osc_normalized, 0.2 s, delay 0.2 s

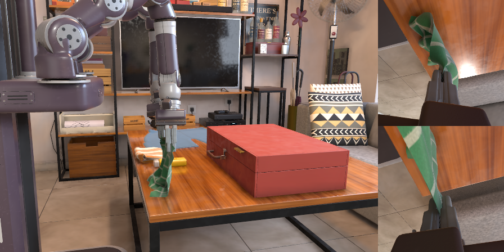R 357 -96 167, -3 -26 -97, 100 -10 0, 6. L 355 79 173, 0 -43 -90, 91 -38 18, 2. Base. Camera 184 -1076 423, 23 96 -18, 97 -23 0

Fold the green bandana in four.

[0.089, 0.001, -0.085, 0.000, 0.000, 0.000, 0.97, 0.089, 0.001, -0.085, 0.000, 0.000, 0.000, 0.98, 0.000, 0.000, 0.000]
